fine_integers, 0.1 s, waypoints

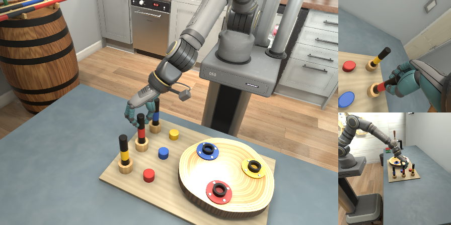R 580 -132 123, 0 0 -100, 65 -76 0, 15, tips 13 25 104, 20 52 105, 5 53 105. Base. Camera 1002 128 577, -71 -30 -64, -43 90 6
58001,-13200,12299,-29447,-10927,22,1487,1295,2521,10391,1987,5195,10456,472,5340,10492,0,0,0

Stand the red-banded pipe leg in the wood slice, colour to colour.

58763,-10333,19697,-29448,-10891,-14,0,1340,3527,10141,1903,4844,10316,544,4825,10308,1,0,0
